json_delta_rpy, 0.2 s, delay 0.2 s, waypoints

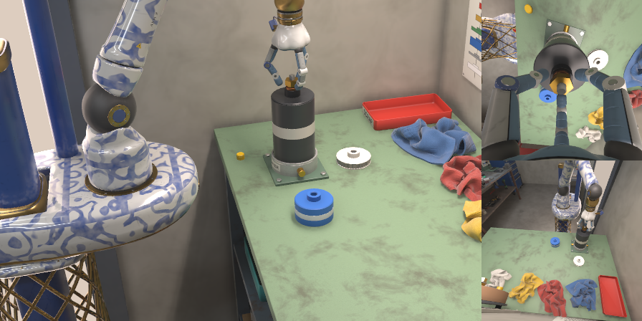R 500 186 249, 0 0 -100, 96 -29 0, 46, tips 0 -31 146, 26 16 146, -27 15 146. Base. Camera 115 -1351 926, 14 86 -49, 98 -19 -7

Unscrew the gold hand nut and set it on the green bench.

{"arm": {"position": {"x": 0.1, "y": 0.1, "z": -0.3}, "rotation": {"roll": 0.0, "pitch": 0.0, "yaw": -27.5}, "thumb": {"thumb_x": 0.0, "thumb_y": 0.5, "thumb_z": 0.1}, "index": {"index_x": -0.6, "index_y": 0.3, "index_z": -0.1}, "middle": {"middle_x": -0.1, "middle_y": 0.1, "middle_z": -0.1}}, "base": {"forward": 0.3, "left": 0.6, "turn_left": 0.0}}
